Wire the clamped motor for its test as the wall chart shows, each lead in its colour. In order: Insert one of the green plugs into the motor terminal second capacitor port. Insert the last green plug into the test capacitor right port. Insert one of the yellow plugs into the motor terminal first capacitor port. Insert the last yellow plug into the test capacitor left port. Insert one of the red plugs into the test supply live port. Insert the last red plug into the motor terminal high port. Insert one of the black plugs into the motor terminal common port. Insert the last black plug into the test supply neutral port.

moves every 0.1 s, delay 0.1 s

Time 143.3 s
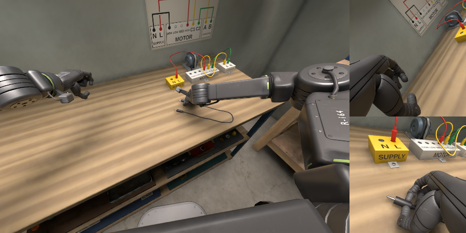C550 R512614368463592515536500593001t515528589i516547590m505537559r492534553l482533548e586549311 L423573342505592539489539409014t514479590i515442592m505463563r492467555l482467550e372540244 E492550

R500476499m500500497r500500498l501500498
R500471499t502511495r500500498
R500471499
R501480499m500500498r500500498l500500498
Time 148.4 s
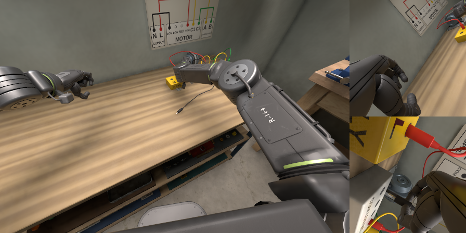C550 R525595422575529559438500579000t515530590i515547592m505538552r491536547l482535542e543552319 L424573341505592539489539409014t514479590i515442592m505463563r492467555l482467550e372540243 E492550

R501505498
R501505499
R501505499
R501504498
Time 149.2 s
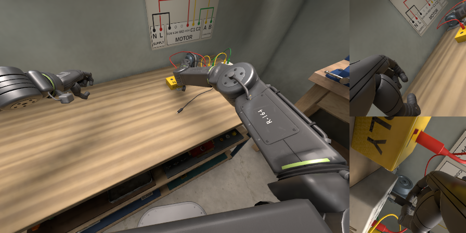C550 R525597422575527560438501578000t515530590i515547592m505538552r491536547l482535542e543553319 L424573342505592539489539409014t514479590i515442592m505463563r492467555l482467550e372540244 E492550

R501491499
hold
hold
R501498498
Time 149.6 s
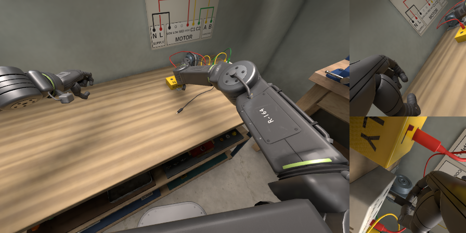C550 R525596422575527560438501578000t515530590i515547592m505538552r491536547l482535542e543552319 L424573342505592539489539409014t514479590i515442592m505463563r492467555l482467550e372540243 E492550

R502501498
hold
hold
R501500499
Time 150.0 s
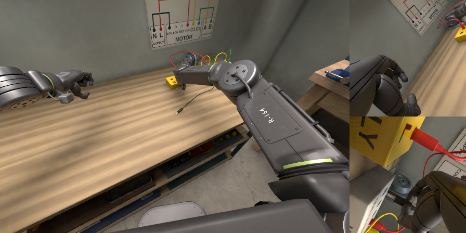C550 R525596422575527560438501578000t515530590i515547592m505538552r491536547l482535542e543552319 L424573341505592539489539409014t514479590i515442592m505463563r492467555l482467550e372540243 E492550

hold
hold
hold
R501499498500500501500
hold
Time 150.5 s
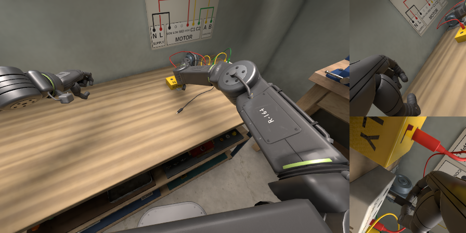C550 R525596422575527560438501578000t515530590i515547592m505538552r491536547l482535542e543552319 L424573341505592539489539409014t514479590i515442592m505463563r492467555l482467550e372540243 E492550

R501499499499501502500
R501499499499501502500
R501501499
R501503498499500501500
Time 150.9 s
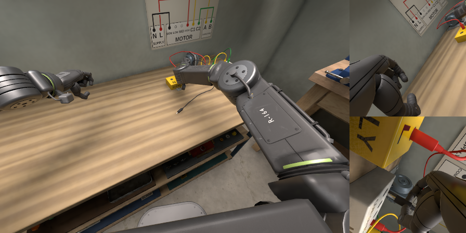C550 R525596422575529559438500579000t515530590i515547592m505538552r491536547l482535542e543552319 L424573341505592539489539409014t514479590i515442592m505463563r492467555l482467550e372540243 E492550

R501505498
R501505498
R501504499
hold
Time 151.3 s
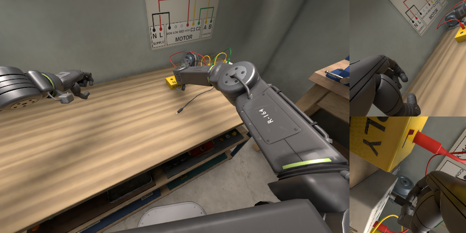C550 R525597422575530559438500579000t515530590i515547592m505538552r491536547l482535542e543553319 L424573341505592539489539409014t514479590i515442592m505463563r492467555l482467550e372540243 E492550

hold
hold
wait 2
R502500499
R502501499
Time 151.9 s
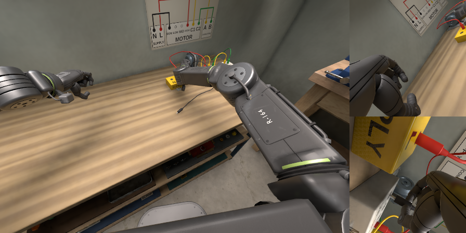C550 R525598422575530559438501579000t515530590i515547592m505538552r491536547l482535542e543553319 L424573342505592539489539409014t514479590i515442592m505463563r492467555l482467550e372540244 E492550

R502503499
R502506499
R503508498
R503510498
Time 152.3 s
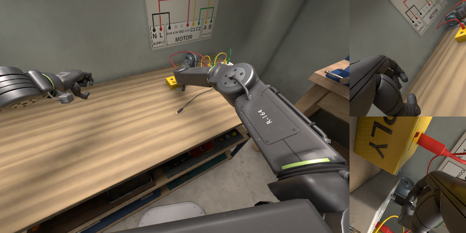C550 R525599422575530559438501579000t515530590i515547592m505538552r491536547l482535542e543554319 L424573342505592539489539409014t514479590i515442592m505463563r492467555l482467550e372540244 E492550

R503510499
R503511499
hold
hold
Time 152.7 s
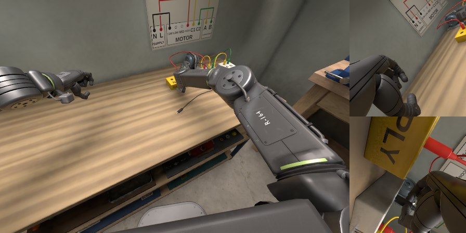C550 R525601422575530559438500579000t514530590i515548592m505538552r491536547l482535542e542556320 L424573342505592539489539409014t514479590i515442592m505463563r492467555l482467550e372540244 E492550

Rt504524482i506475478
hold
hold
R503503500
R503501500
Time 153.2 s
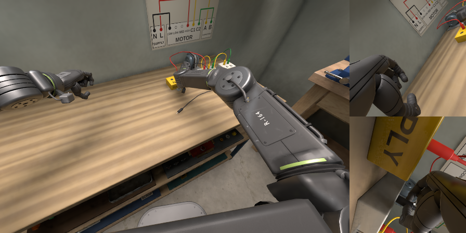C550 R525601422575530559438500579000t513531589i515548592m505538552r491536547l482535542e542556320 L424573342505592539489539409014t514479590i515442592m505463563r492467555l482467550e372540245 E492550

R503498500
R503496499t504518488i505479485
Rt501507497i502492496
Rt499500500i500500501
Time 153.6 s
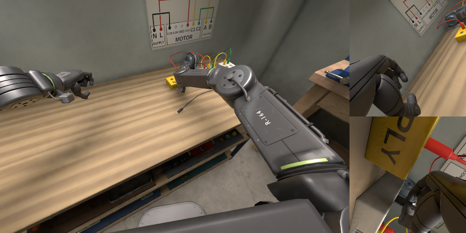C550 R525601422575530559438500579000t515530590i515548592m505538552r491536547l482535542e543555319 L424573342505592539489539409014t514479590i515442592m505463563r492467555l482467550e372540244 E492550

Rt498499500i499501500
Rt498499499i499501499
Rt499498499i500501499
Rt500495500i500505500m500500502r500499501l500500501
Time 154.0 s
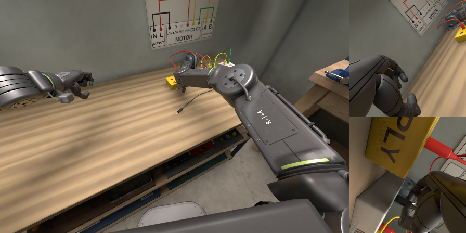C550 R525600421575530559438501579004t513528590i515551592m505538552r491536547l482535542e543554319 L424573342505592539489539409014t514479590i515442592m505463563r492467555l482467550e372540243 E492550

R502498499t500491501i499509500m500499505l501498502
Rt501494501m500498506r500498505l500499503
Ri499503500m500499506r500499504l501498503
Rt501500500m500500505l500499504
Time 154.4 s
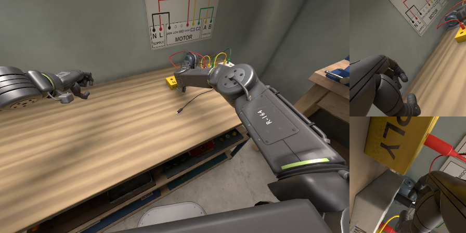C550 R525600422575530559438501579014t514521590i514559592m505536558r492534550l482534545e543554319 L424573341505592539489539409014t514479590i515442592m505463563r492467555l482467550e372540243 E492550

R499498497r500500502
R497497495l500500503
R492493491r500500502
R487489487
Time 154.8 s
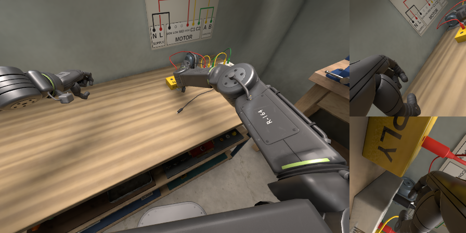C550 R525600421575530559438501579014t514521590i514558592m505536562r492534553l482533549e543554319 L424573341505592539489539409014t514479590i515442592m505463563r492467555l482467550e372540243 E492550

R481481483r500500502
R478472481
R477466480
R478463480r500500501
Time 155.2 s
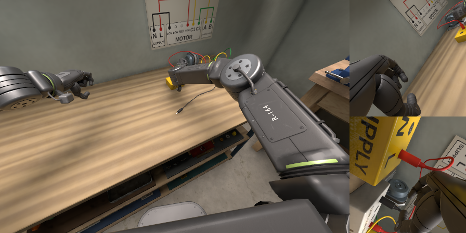C550 R518593416575530559438500579014t514521590i514558592m505536562r492534555l482533550e543548319 L424573341505592539489539409014t514479590i515442592m505463563r492467555l482467550e372540243 E492550

R482468483
R487475488
R493485493
hold
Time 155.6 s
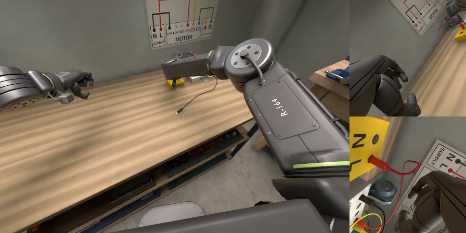C550 R512584411575530559438501579014t514521590i514558592m505536562r492534556l482533550e543540318 L424573342505592539489539409014t514479590i515442592m505463563r492467555l482467550e372540244 E492550

hold
hold
hold
hold
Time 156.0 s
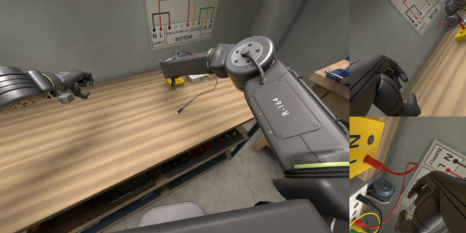C550 R512583411575530559438501579014t514521590i514558592m505536562r492534556l482533550e542539318 L424573342505592539489539409014t514479590i515442592m505463563r492467555l482467550e372540244 E492550

hold
hold
hold
hold
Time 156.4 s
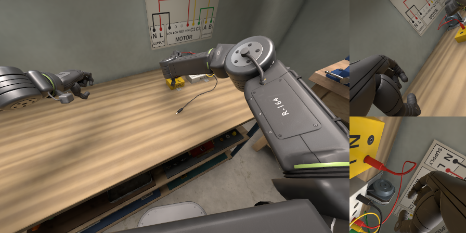C550 R512583411575530559438501579014t514521590i514558592m505536562r492534556l482533550e542539318 L424573342505592539489539409014t514479590i515442592m505463563r492467555l482467550e372540243 E492550

hold
hold
hold
R501499496498500503500
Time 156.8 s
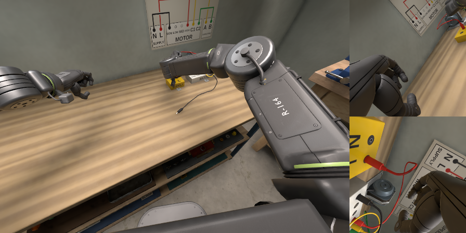C550 R512583411575530559438501579014t514521590i514558592m505536562r492534556l482533550e542539318 L424573342505592539489539409014t514479590i515442592m505463563r492467555l482467550e372540244 E492550

R501498492496500506500
R502496485492500511500
R503495479488500515500
R503494472484500520500
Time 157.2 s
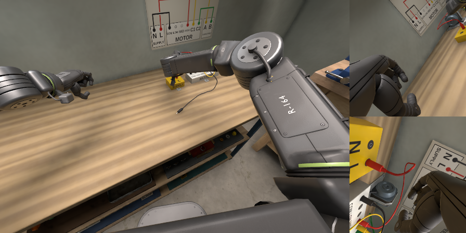C550 R512583408573539557438500579014t514521590i514558592m505536562r492534556l482533550e545537317 L424573341505592539489539409014t514479590i515442592m505463563r492467555l482467550e372540243 E492550

R503494467481500524500
R503495464479500527500
R503497463477500529500
R503501462477500529500
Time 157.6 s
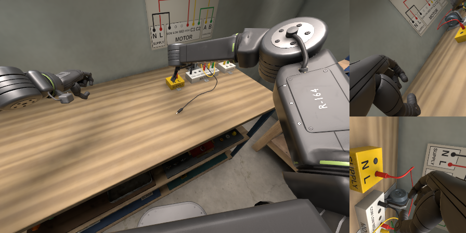C550 R512582398559567546438500579014t515521590i514558592m505536562r492534556l482533550e557530316 L424573342505592539489539409014t514479590i515442592m505463563r492467555l482467550e372540244 E492550

R503504463477500529500
R504507463477500529500
R504510463476500529500
R505513462476500529500
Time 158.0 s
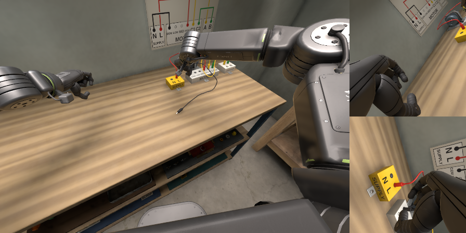C550 R511584385533591526438500578014t515521590i514558592m505536562r492534556l482533550e571530313 L424573342505592539489539409014t514479590i515442592m505463563r492467555l482467550e372540244 E492550

R505516462476500529500
R505520461477500529500
R504525461477500529500
R504530463479500527500
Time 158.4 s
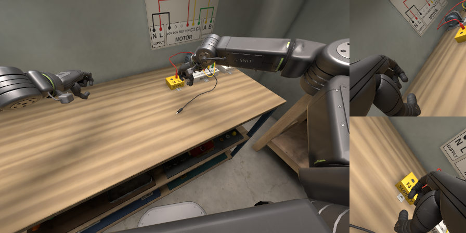C550 R511590372502600501438500578014t515521590i514558592m505536562r492534556l482533550e584536310 L423573342505592539488539409014t514479590i515442592m505463563r492467555l482467550e372540244 E492550

R504534468480500525500
R504535475484500521500
R503533482487501516500
R502527489492501511500
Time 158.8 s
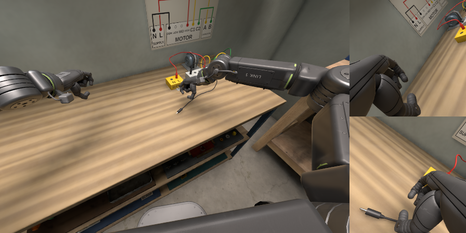C550 R511601362475595481438500578014t515521590i514558592m505536562r492534556l482533550e594547306 L423573342505592539488539409014t514479590i515442592m505463563r492467555l482467550e372540244 E492550

R501520494495500506500
R501512498
hold
R500502499
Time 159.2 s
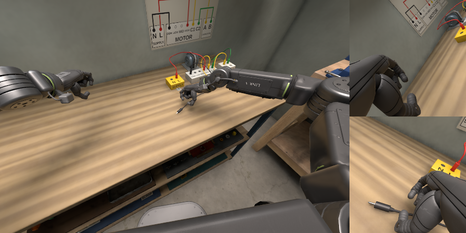C550 R511607360468592475438500578014t515521590i514558592m505536562r492534556l482533550e596554305 L423573342505592539489539409014t514479590i515442592m505463563r492467555l482467550e372540244 E492550

hold
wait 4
R500499500
hold
hold
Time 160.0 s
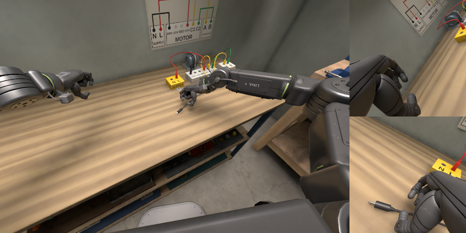C550 R511607360469592475438500578014t515521590i514558592m505536562r492534556l482533550e596554305 L423573342505592539489539409014t514479590i515442592m505463563r492467555l482467550e372540244 E492550

hold
R498501497t500502500i500498499
R495503494t500503499i501496498r500500499
R491506489t500501501i500498500r500499500
R488509486t500503499i501497499r500500499
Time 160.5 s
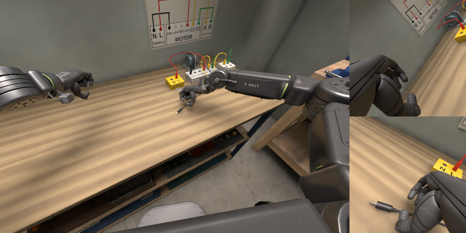C550 R510608359469592475438500578011t515523590i515556591m505536562r492534555l482533550e595554305 L423573342505592539489539409014t514479590i515442592m505463563r492467555l482467550e372540244 E492550

R488511485t500500501i500501501r500500501
R489512487
R493512491
R496511494t500499500
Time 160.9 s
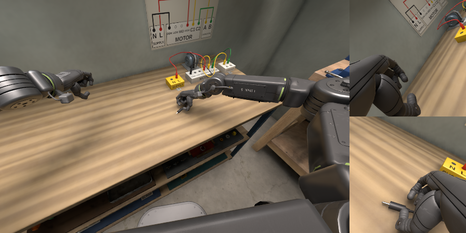C550 R507612355469592475438500578010t515523591i515556592m505536562r492534556l482533550e595554305 L423573342505592539489539409014t514479590i515442592m505463563r492467555l482467550e372540244 E492550

R499509497
R500506498e497501502
Re499498501
hold
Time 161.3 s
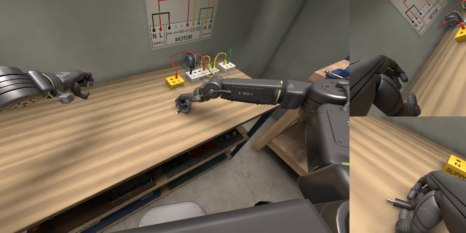C550 R506615354469592475438500578011t514523591i515556592m505536562r492534556l482533550e594556306 L423573342505592539489539409014t514479590i515442592m505463563r492467555l482467550e372540244 E492550

hold
Rt500503500i500497500
Rt500505500i500495500
Ri500495500
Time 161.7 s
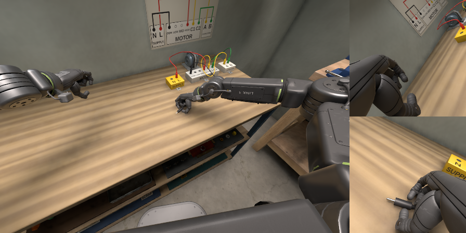C550 R506614354469592475438500578009t515524591i515555592m505536562r492534556l482533550e594554306 L423572342505592539489539409014t514479590i515442592m505463563r492467555l482467550e372540244 E492550

Ri501495500
Ri501495500
Rt500501500i501495500
R500500499t500500499i500498499r500500499
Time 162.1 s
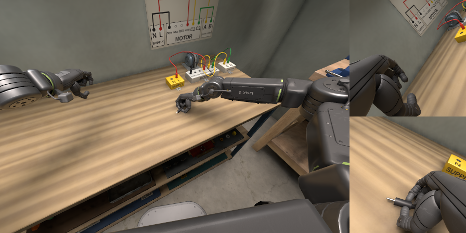C550 R506614354469592475438500578003t514527591i515549592m505536562r492534556l482533550e594554306 L423572342505592539489539409014t514479590i515442592m505463563r492467555l482467550e372540244 E492550

Rt501505497i501495496m500500498r500500498l501500499
Rt502510494i502491493m500500497r500500497l501500498
Ri502491494
Rt501511495i501490496m500500497r500500498l501500498
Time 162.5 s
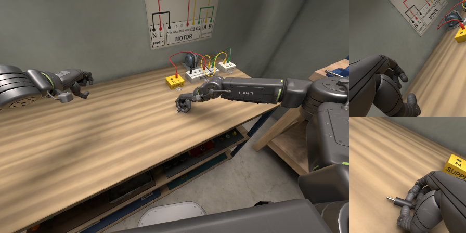C550 R506614354469592475438500578002t515528590i517547590m505536560r492534554l482533548e594554306 L423572342505592539489539409014t514479590i515442592m505463563r492467555l482467550e372540244 E492550

R501497499r500500498l501500498
R501494499t501511495m500500497r500500498
R501484499i502490495r500500498l500500498
R500475499
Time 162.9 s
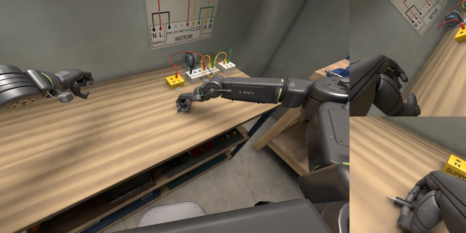C550 R506614354469592475438500578001t515528590i516547591m505537556r492533551l483533546e594554306 L423572342505592539489539409014t514479590i515442592m505463563r492467555l482467550e372540244 E492550

R500470499m500500498r500500498l500500498
R500472499
R500480499
R500489499m500501499r500501498l500501499
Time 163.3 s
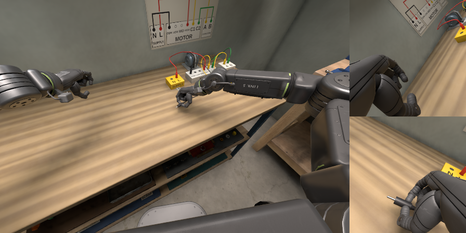C550 R506605354469592475438500578001t515528590i516547591m506537554r492533549l483533544e595551305 L423572342505592539489539409014t514479590i515442592m505463563r492467555l482467550e372540244 E492550

hold
hold
hold
R499495502502500498500t502514492i503488492r499501500l500501500
R498490507504500495500t503522486i505481486
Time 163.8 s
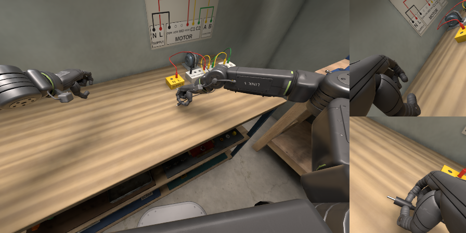C550 R506603354469592475438500578002t515528590i516547591m506537553r492534548l482534543e595550305 L423572342505592539489539409014t514479590i515442592m505463563r492467555l482467550e372540244 E492550

R496481514509500489500t503525482i505479482r500501500
R495473521514499484500t504526481i506477481r500501499
R492465528519499479500m500500499
R491461533522499475500t503525482e462461514
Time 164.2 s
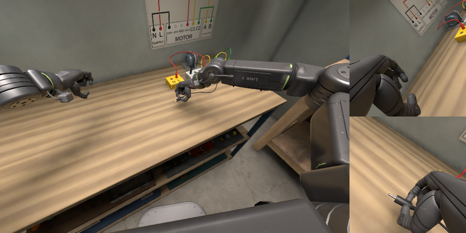C550 R505599358478596482437500578001t516529590i516547591m506537553r492535548l482535543e592546307 L423572342505592539489539409014t514479590i515442592m505463563r492467555l482467550e372540244 E492550

R489464537524499473500e456462514
R489470539525499472500e452466513
R489479541526499471500
R489486542526499471500
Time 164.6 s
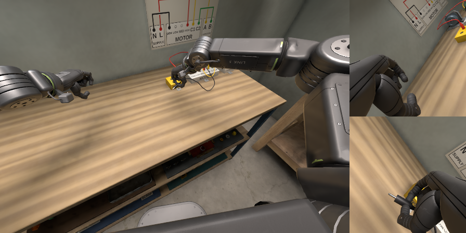C550 R503588371506600506436499577000t516530590i515547592m506537552r492536547l482535543e579534311 L423573342505592539489539409014t514479590i515442592m505463563r492467555l482467550e372540244 E492550

R489492542526499471500
R489495542526498471500
R489497542526498471500
R490499543526498471500
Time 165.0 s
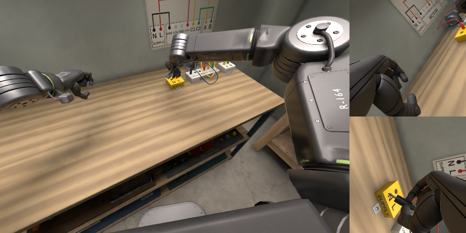C550 R500584386537587533435499576000t516530590i515547592m506537552r492536547l482535543e563530315 L424573342505592539489539409014t514479590i515442592m505463563r492467555l482467550e372540244 E492550

R491501542525498472500
R491504540524498473500
R492510534522498475500
R494517526520499478500
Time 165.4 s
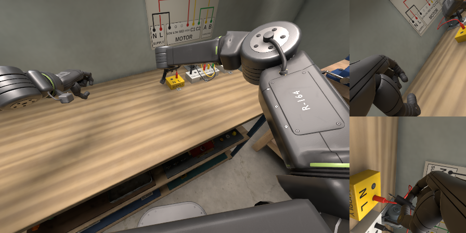C550 R498584400559560554433500574000t516530590i515547592m506537552r492536547l482535543e545533317 L424573342505592539489539409014t514479590i515442592m505463563r492467555l482467550e372540244 E492550

R496523517516499482500
R498526509513499487500
R499524503508499491500e488531501
R500519500505499495500
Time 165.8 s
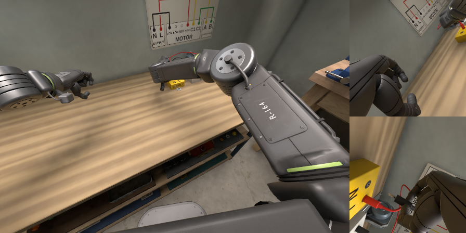C550 R496589408569534564432500573000t516530590i515547592m506537552r492536547l482535543e534543317 L424573342505592539489539409014t514479590i515442592m505463563r492467555l482467550e372540244 E492550

R501512499503499497500
hold
hold
hold
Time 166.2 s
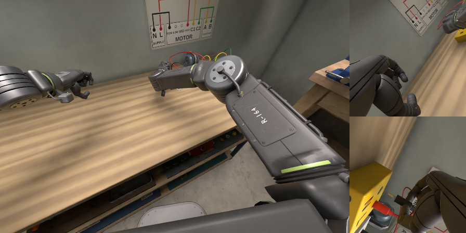C550 R496594409570527566431500573000t516530590i515547592m506537552r492536547l482535543e533548317 L424573341505592539489539409014t514479590i515442592m505463563r492467555l482467550e372540243 E492550

hold
hold
hold
R503499499
